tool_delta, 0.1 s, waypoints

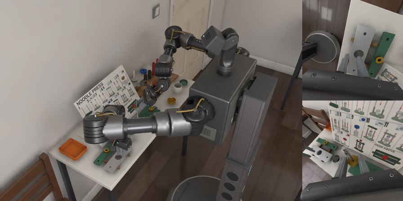R -84 1163 1279, -70 71 -10, -14 1 99, 31. L -160 1252 1021, 0 100 0, -87 0 50, 24. Base. Camera 1322, 0 66 75, 100 1 0

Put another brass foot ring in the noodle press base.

R435501564499500500487 L500500499500500500500 B500500501
